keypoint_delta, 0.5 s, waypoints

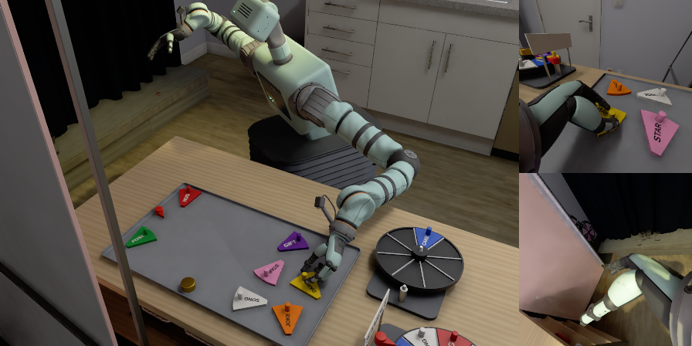R -369 670 1642, -27 42 -87, -84 34 42, 81, tips 13 -10 103, 18 89 104, 3 90 105. L 93 852 764, -73 67 -13, -17 0 99, 10, tips 13 -24 105, 13 -57 105, 5 -37 62. Base. Camera 881, -1 59 81, 100 2 0

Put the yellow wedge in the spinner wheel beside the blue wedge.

R500501501501499500501499499 L497502500503501490499501510t500489500i500509500m500500500 B500500500
